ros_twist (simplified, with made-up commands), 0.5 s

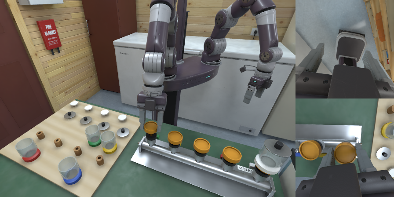R 343 -455 148, 20 -19 -96, -68 -73 0, 50. L 392 133 95, 0 0 -100, 0 -100 0, 94. Base. Camera 695 -672 537, -72 42 -54, 51 86 -2

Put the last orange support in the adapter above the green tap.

right_twist: {linear: {x: 0.002, y: 0.000, z: -0.029}, angular: {x: 0.00, y: 0.00, z: 0.00}}
right_gripper: {position: 0.040}
left_twist: {linear: {x: 0.000, y: 0.000, z: 0.000}, angular: {x: 0.00, y: 0.00, z: 0.00}}
left_gripper: {position: 0.094}
cmd_vel: {linear: {x: 0.000, y: 0.000}, angular: {z: 0.000}}
